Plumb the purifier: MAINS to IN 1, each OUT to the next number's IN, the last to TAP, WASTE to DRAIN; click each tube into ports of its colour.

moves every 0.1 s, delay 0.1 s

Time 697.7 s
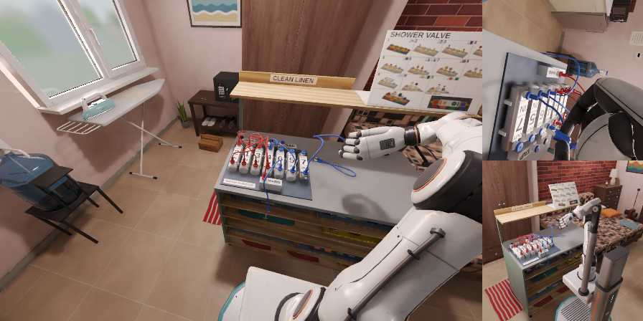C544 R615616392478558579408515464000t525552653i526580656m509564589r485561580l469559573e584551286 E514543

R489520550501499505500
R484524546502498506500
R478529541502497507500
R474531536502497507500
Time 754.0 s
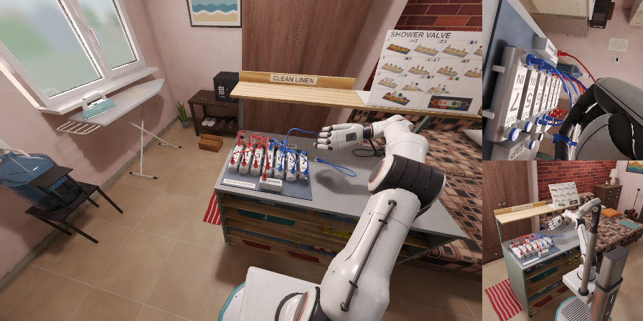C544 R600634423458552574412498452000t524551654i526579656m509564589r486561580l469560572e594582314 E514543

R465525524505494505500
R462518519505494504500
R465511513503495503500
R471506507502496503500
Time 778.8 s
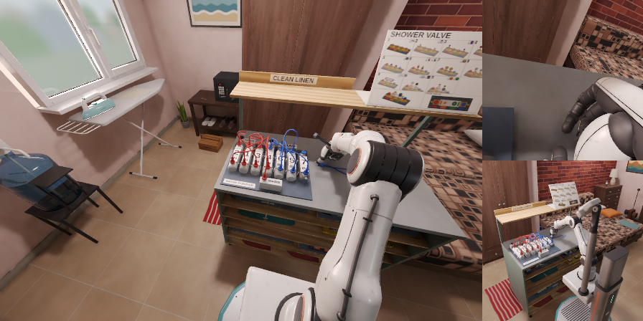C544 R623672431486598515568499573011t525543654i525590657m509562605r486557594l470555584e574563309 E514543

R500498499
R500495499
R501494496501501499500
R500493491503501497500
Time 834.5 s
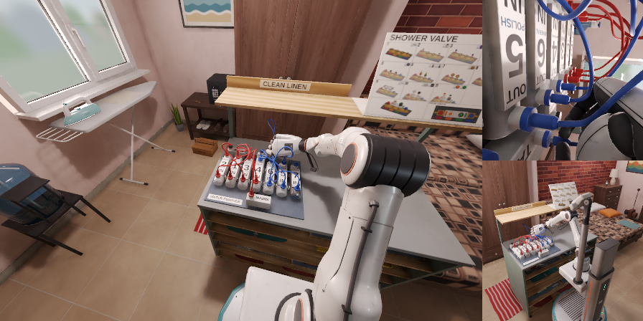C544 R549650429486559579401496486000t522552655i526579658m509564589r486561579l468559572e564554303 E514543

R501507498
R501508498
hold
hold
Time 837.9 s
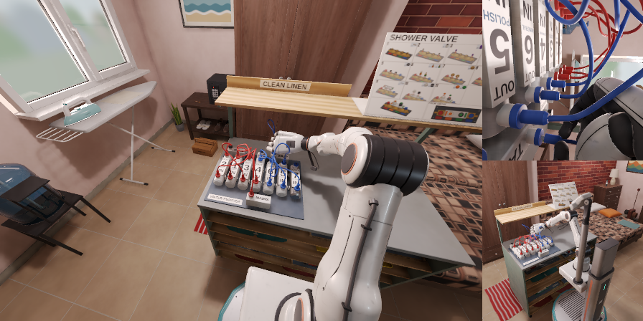C544 R549647431482559579402488486000t524551655i526578657m509562594r486558584l470558576e565555304 E514543

Rt500499500i499505500m500500510r500500509l500499505
Rt500498500i499505500r500500507
Rr500501505l500500502
Rm500501502l500500502
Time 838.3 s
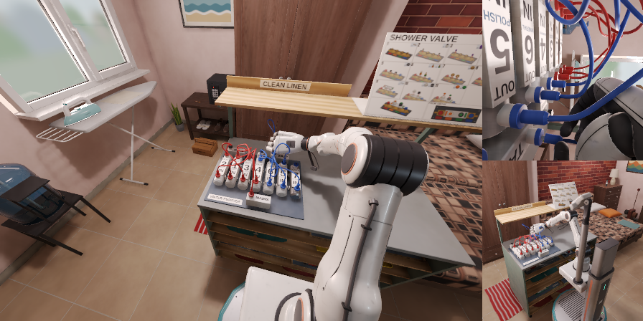C544 R549647431482559579402488486001t524550654i525584657m509561604r486557592l470556581e565555304 E514543

R500499500l500500502
R500499501i500499500
Rl501499502
hold
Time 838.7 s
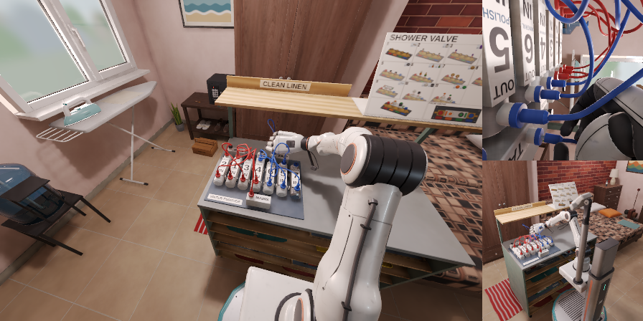C544 R549647431482559579402488486002t524549654i525584657m509562605r486557594l470556584e565556304 E514543

hold
Rt500505500i501495500
hold
Rt500499500i500495500
Rt500500499i500499499
Rt501503498i501496497m500500499r499500498l500500499
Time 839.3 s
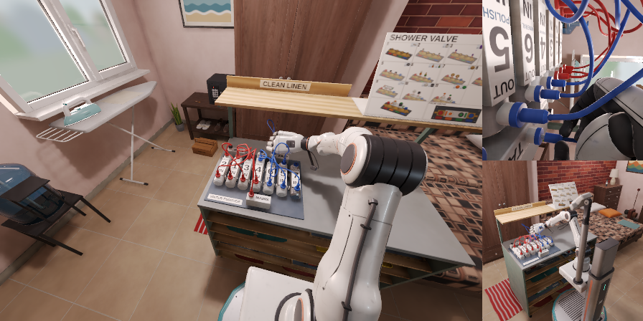C544 R549647431482559579402488486000t524551655i526580658m509562605r486557594l470556584e565556304 E514543

Rt501507498i501494497m500499495r500500496l500500496
Rt501507498i501493497r500500496l501501496
Rm500500495r500500496l501501496
Rt501507497m500500495r500500496l501501496
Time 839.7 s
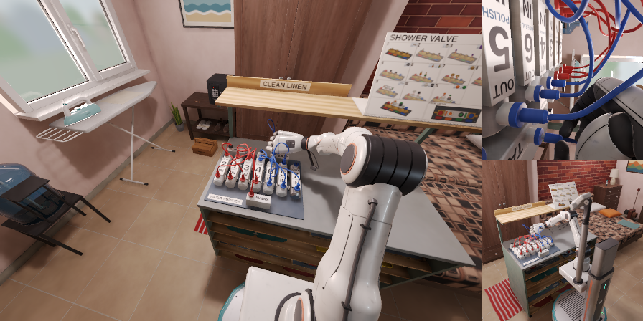C544 R549647431482559579402488486000t524552654i526579656m509561600r486557590l470556581e565556304 E514543

Rr500500496
Rm500500496r500501496l500501497
R500501499t502514493i503487493m500501496r500501496l500501497
R501504499t504524487i505478486r499501497
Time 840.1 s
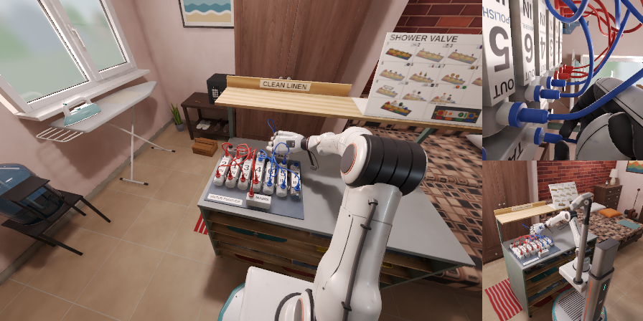C544 R549647431482559579402488486000t524552654i526579656m510562595r486557585l470558576e565556304 E514543

R501508499t505531482i506472481m500501497r499501497l500501498
R501514499m500501497r499502498l500501498
R500518499500500500500t506531481r500502498
R500521498m500501498r500502498
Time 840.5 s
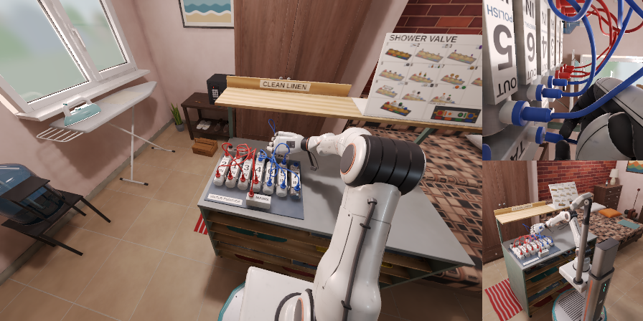C544 R549648432481558579402488486000t522554654i526578655m510563591r486559582l469559574e566557306 E514543

R501523498r500502498l500500499
R501521500
R501523500
hold
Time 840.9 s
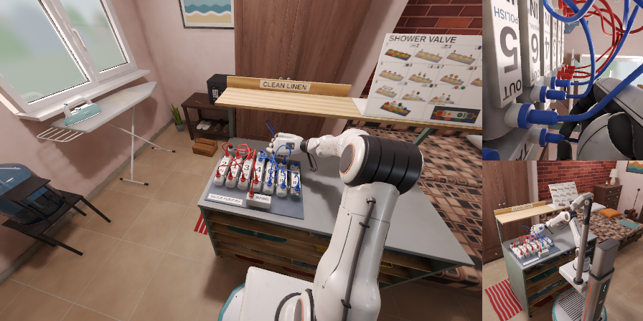C544 R549649432481558579402487486000t520555653i526578655m510564589r486561580l469559572e566557307 E514543

hold
R501514500
R501506500
R501500500
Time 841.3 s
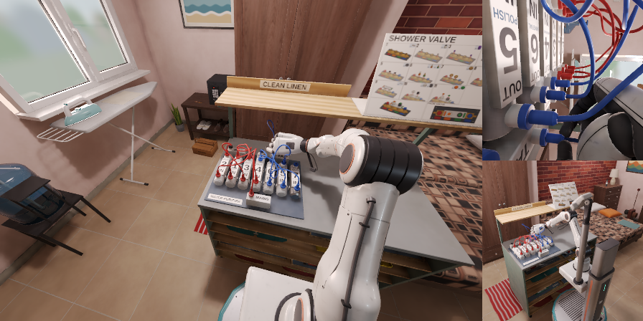C544 R549649432482559579402487486000t520555654i526578655m510564589r486561580l469559572e566557306 E514543

R501495500
R501495500
hold
hold
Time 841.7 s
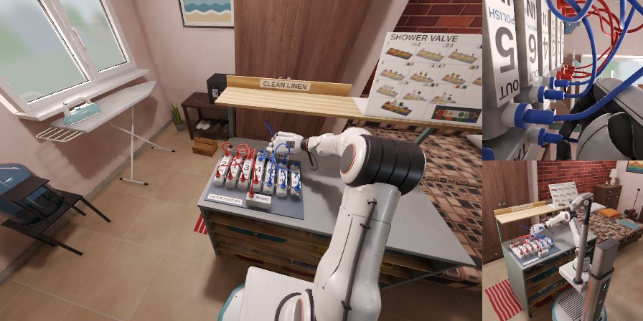C544 R549648431482559579402488486000t521554654i526577655m510564589r486561580l469559572e566556305 E514543

Rt507527483i505475484m500500501
Rt505513492i502489492m500499506r500499502l500500503
Rt503495499i499507500m499496511r500497509l502496506
Rt503486502i498515501m499499508r500495510l501497511
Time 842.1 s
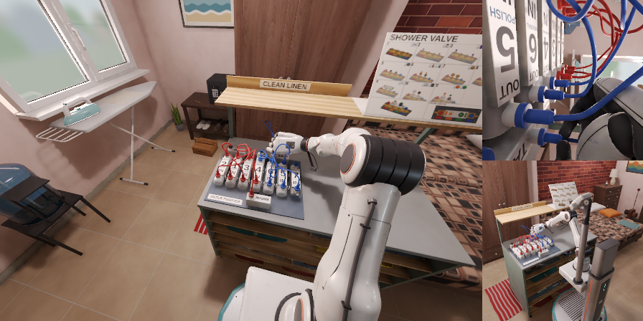C544 R549648431481558579402488486000t522554654i526578655m510563593r486560581l469559574e566556305 E514543

Rt502484503i497517502m500500505r500498510
Rt500489501i498511502m500500503r500500506l500500505
Rt500497499i500503501m500500503r500500503l501500502
Ri500499500m500500505r500500502
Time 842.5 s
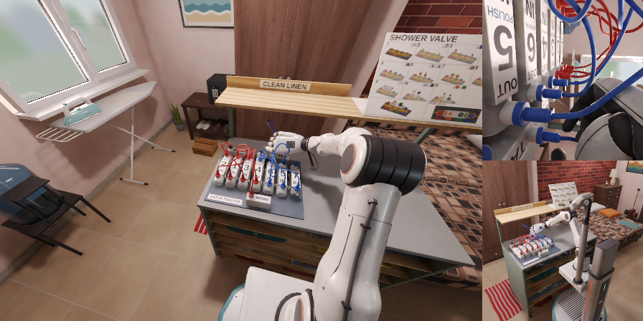C544 R549648431482558579402488486017t524539656i524594657m509561601r486557593l469556584e566556305 E514543

Rr500500501
Rt500501500
R500498496500500499500
R500495492501500497500
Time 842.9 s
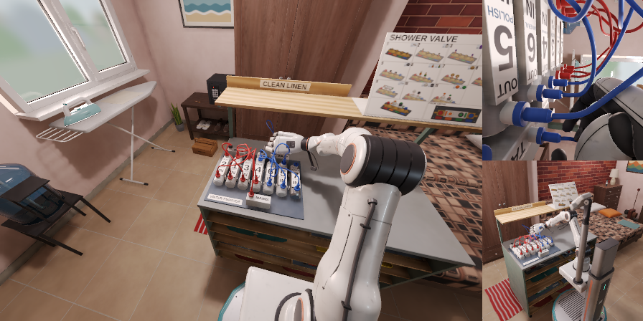C544 R549648431482559579402488486016t524540655i524594657m509561605r486557594l470556585e565556304 E514543

R501492487502500495500
R503490483503500494500
R507489483504499496500
R515488487504496502500
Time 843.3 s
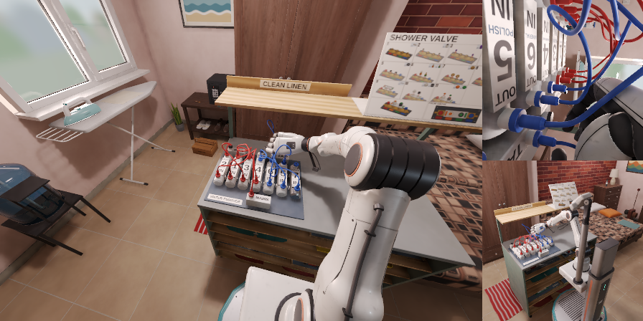C544 R550644426486557581401496486016t524540655i524594657m509561605r486557594l470556585e564550297 E514543

R521490491505494506500
R525491493505494508500
R524492493505493508500
R523492494504492508500
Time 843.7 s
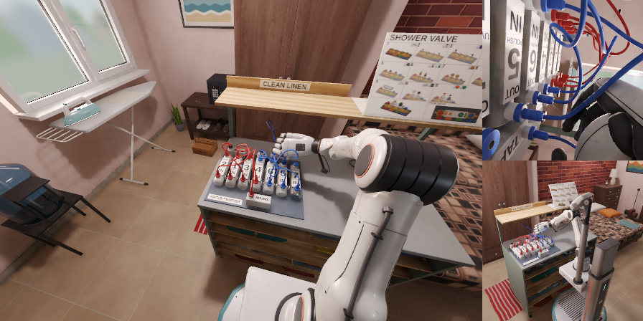C544 R558640422475549584403489477016t524540655i524594657m509561605r486557594l470556585e570553299 E514543

R522494494503491508500
R522495495503491508500
R521496496503491507500
R520497497502490506500
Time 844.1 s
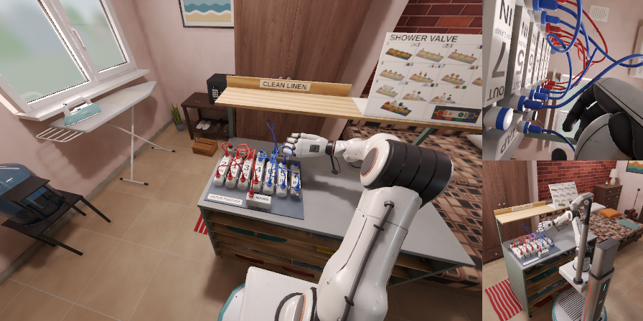C544 R565637420461542582408481466016t524540655i524594657m509561605r486557594l470556585e577559303 E514543

R518497499502491504500
R514498500501492503500
R509499500501494502500
R505500500
